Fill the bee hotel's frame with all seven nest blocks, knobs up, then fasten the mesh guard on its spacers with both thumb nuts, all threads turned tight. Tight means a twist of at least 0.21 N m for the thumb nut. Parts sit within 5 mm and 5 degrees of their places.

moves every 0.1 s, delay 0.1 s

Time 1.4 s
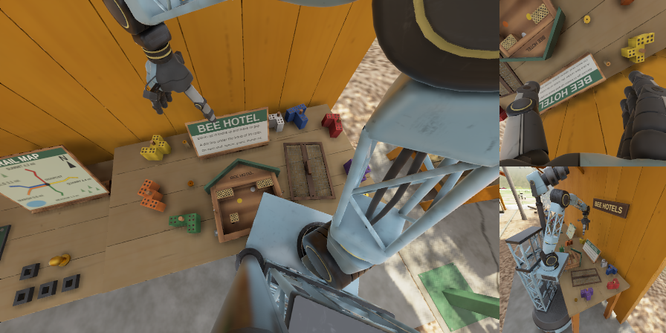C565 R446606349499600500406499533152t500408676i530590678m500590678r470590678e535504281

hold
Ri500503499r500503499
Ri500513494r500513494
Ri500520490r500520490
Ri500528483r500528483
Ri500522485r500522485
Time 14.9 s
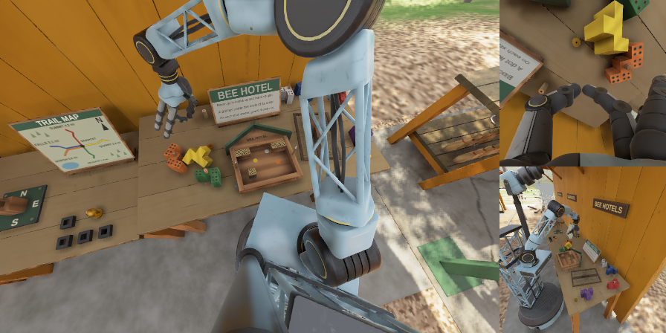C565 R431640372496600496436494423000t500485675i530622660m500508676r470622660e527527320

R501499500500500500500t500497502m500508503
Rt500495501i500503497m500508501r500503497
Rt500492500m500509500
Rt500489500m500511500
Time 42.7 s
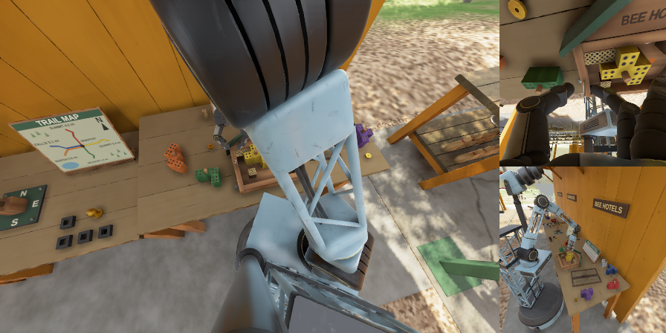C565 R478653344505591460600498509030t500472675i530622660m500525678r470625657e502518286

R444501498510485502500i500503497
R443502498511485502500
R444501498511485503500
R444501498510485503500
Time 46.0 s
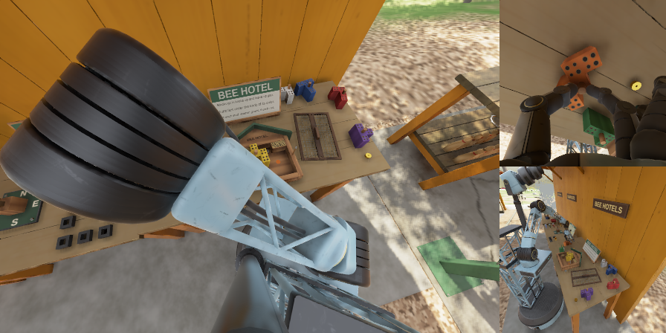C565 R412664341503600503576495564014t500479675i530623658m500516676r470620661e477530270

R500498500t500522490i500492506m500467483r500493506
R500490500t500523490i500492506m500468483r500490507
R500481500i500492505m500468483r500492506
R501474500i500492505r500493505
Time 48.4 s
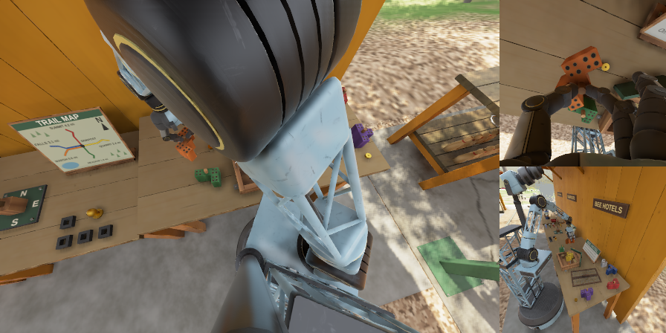C565 R432645351503600502588496548009t500481674i530595676m500513676r470596676e498517278

R553490516500514499500
R554491511500513499500
R555492507500513499500
R556492501500512500500
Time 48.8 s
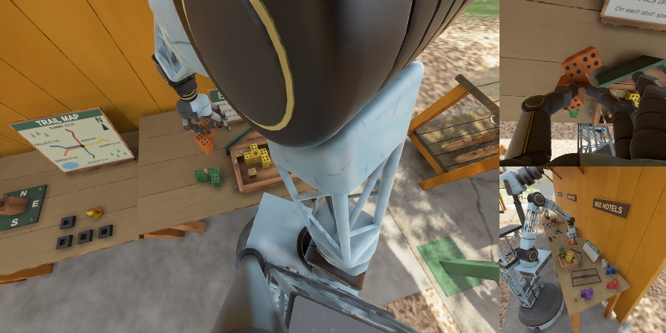C565 R455641358503600502596496529009t500481674i530595676m500513676r470596676e509511277

R556491498500511500500
R554492494500511499500
R553493492500510499500
R552493489500510499500
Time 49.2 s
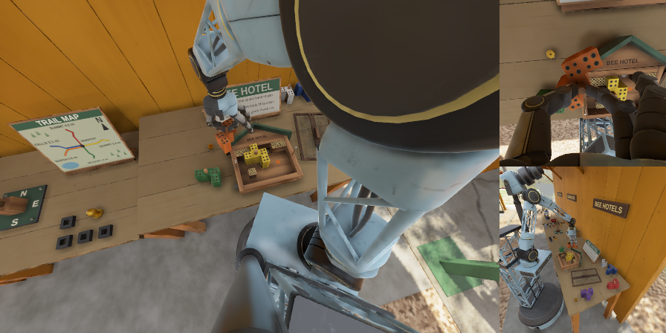C565 R478638357503600501599496512009t500481674i530595676m500513676r470596676e522505273

R553493487500510499500
R554493486500509499500
R554493485500509500500
R554494484500509500500
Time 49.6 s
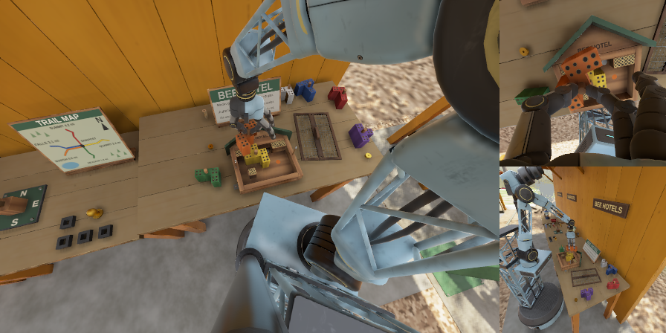C565 R504635351503600501600497496009t500481674i530595676m500513676r470596676e541499264

R553496484500509499500
R553500485500509499500
R552504485499509499500
R543511487499508499500
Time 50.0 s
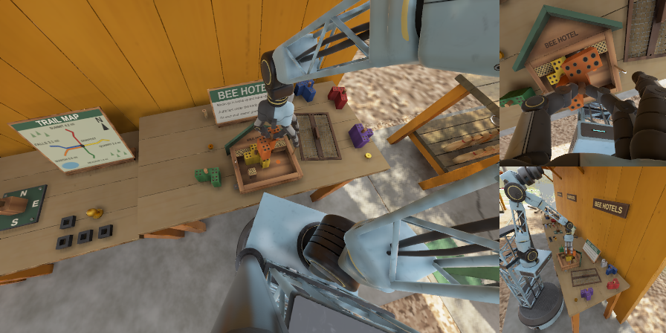C565 R524635345503600501599497484009t500481674i530595676m500513676r470596676e551497258

R529519491500505499500
R515517496500502499500
hold
R501501500
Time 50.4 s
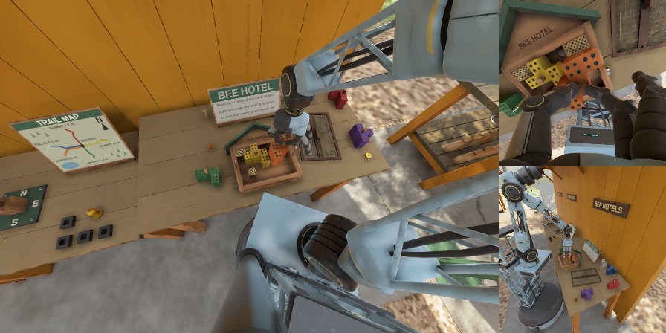C565 R535642342504600500597496478009t500481674i530595676m500513676r470596676e554497257

hold
hold
hold
hold
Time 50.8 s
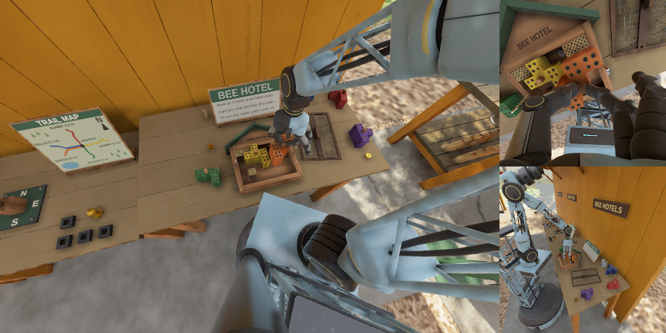C565 R535642342504600500597496478009t500481674i530595676m500513676r470596676e554497257

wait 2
R500503498
R500507497500501501500
R501511498
R501513500
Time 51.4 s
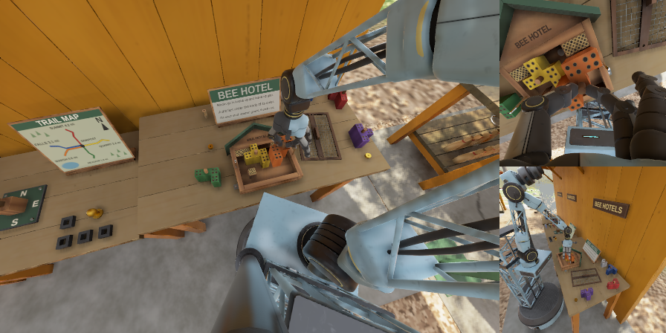C565 R535645341504600500597497477009t500481674i530595676m500513676r470596676e553497258

R500521500
R499528499
R499530499
R500526500
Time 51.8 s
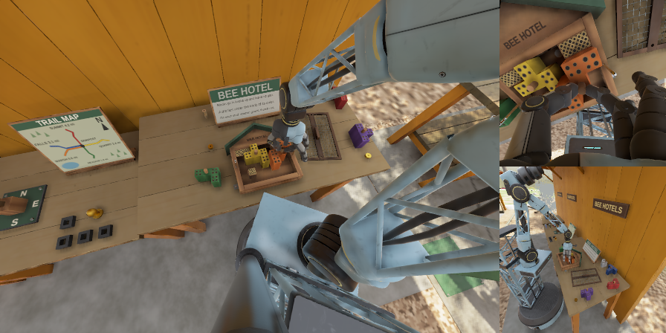C565 R535656341504600500597496477009t500481674i530595676m500513676r470596676e545499266

R501519500
R500511500
R500504500
hold
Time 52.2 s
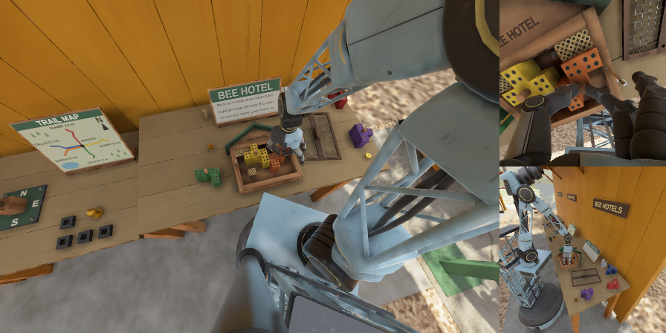C565 R535662341504600500597496477009t500481674i530595676m500513676r470596676e541500271

hold
R500500500t500517493m500475488r500499500
Rt500506498m500491497
Rt500499500m500500501r500501500
Rm500501500r500501500
Rt500499500
Rm500500499
R500498500
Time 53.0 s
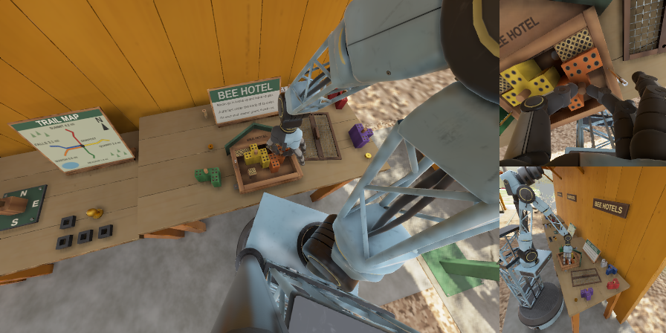C565 R535662341504600500597497477014t500479675i530595676m500516677r470596676e541501271

R501488500t500495500i500502499m500504500r500502499
R501480500t500492500i500514492m500508500r500515492
R501484499t500492501i500520489m500509501r500517490
Rt500496501i500518490r500515491
